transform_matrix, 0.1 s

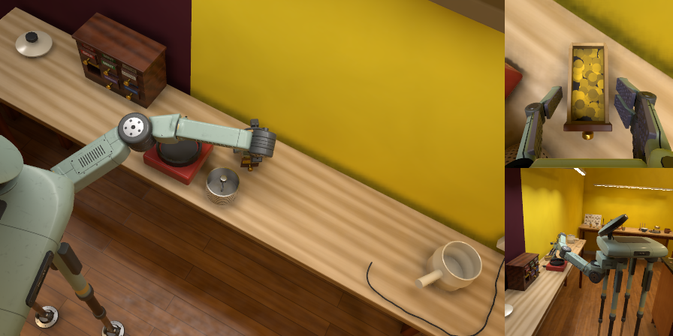R 607 -557 41, 45 14 -88, 31 -95 0, 77. Base. Camera -261 -571 1377, 51 -1 -86, 19 -97 12
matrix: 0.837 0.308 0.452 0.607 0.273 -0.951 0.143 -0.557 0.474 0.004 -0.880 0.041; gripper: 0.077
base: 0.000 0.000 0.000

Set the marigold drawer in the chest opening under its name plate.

matrix: 0.838 0.308 0.450 0.606 0.273 -0.951 0.142 -0.557 0.472 0.004 -0.882 0.039; gripper: 0.044
